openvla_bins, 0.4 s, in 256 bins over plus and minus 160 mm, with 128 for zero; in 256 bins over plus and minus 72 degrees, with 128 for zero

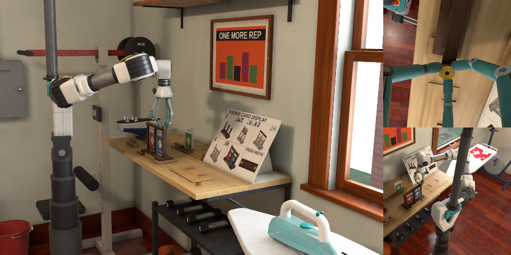R -138 -6 2198, -1 98 19, 98 -3 17, 18, tips 0 -15 198, 14 6 199, -13 9 199. Base. Camera 590, 1 -98 -19

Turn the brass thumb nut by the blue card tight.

129 128 128 128 136 130 4 128 129 128 127 128 128 128 127 128 128 128 128
